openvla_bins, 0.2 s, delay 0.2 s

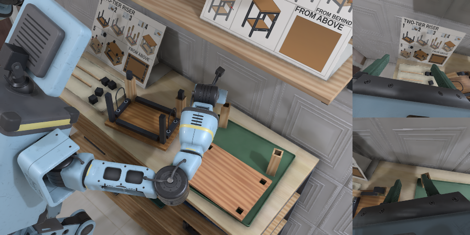R 139 -92 1357, 21 -10 97, 96 23 -18, 54. L -500 -444 1484, 51 2 86, 74 51 -44, 110. Base. Camera 1158, 1 -67 -74

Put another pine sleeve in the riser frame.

137 138 145 128 128 128 126 128 128 128 128 128 128 255 128 128 128
